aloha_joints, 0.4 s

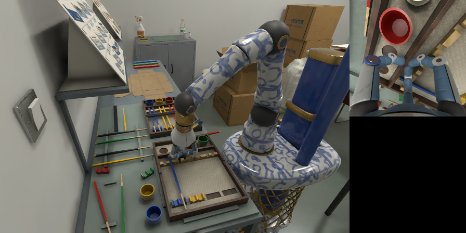R joints -34 15 -26 116 -2 52 -80, 438 37 30, -1 -14 -99, 1 99 -14, 6, tips 0 -14 132, 7 6 131, -7 5 131. Torso joints 418. Base. Camera 606 573 569, -21 -81 -54, -97 26 0
[-0.592, 0.260, -0.456, 2.028, -0.035, 0.909, -1.390, 0.04, 0.000, -0.014, 0.132, 0.007, 0.006, 0.131, -0.007, 0.005, 0.131, 0.418, 0.000, 0.000, 0.000]

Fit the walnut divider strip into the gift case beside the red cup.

[-0.473, 0.239, -0.428, 2.049, 0.136, 0.884, -1.591, 0.00, 0.000, -0.003, 0.125, 0.006, -0.002, 0.128, -0.006, -0.002, 0.128, 0.418, 0.000, 0.000, 0.000]
